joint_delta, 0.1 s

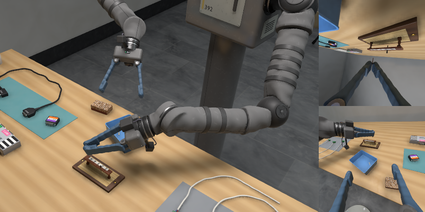R joints 93 51 -127 135 18 -56 -73, 492 -108 106, 67 44 -60, 54 -84 0, 124. L joints 39 20 -43 80 -141 37 -19, 737 19 92, 70 -60 -39, 65 76 0, 2. Camera 1160 620 798, -61 -51 -60, -67 74 6

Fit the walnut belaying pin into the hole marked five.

R500500500500501499500500 L447484526490516388497498
